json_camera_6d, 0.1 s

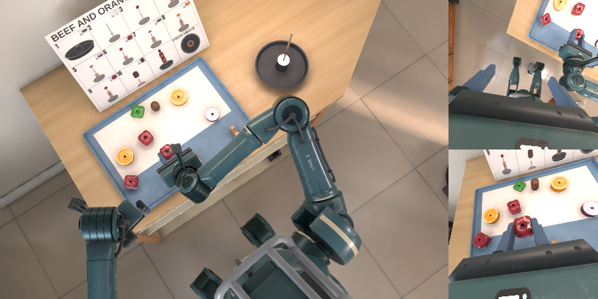R -165 9 1251, -44 -43 79, 81 -57 14, 34. L -221 181 970, 0 23 97, 69 -71 17, 110. Base. Camera 2153, 0 -23 -97
{"right": {"position": [-0.165, 0.009, 1.251], "rotation": [-0.393, -0.697, -0.600, 0.807, -0.574, 0.137], "gripper": 0.034}, "left": {"position": [-0.221, 0.181, 0.970], "rotation": [-0.726, -0.670, 0.153, 0.688, -0.707, 0.165], "gripper": 0.110}, "base": [0.000, 0.000, 0.000]}

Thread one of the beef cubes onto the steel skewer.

{"right": {"position": [-0.130, -0.028, 1.230], "rotation": [-0.359, -0.719, -0.595, 0.842, -0.525, 0.126], "gripper": 0.030}, "left": {"position": [-0.221, 0.180, 0.970], "rotation": [-0.726, -0.671, 0.153, 0.688, -0.707, 0.166], "gripper": 0.110}, "base": [0.000, 0.000, 0.000]}
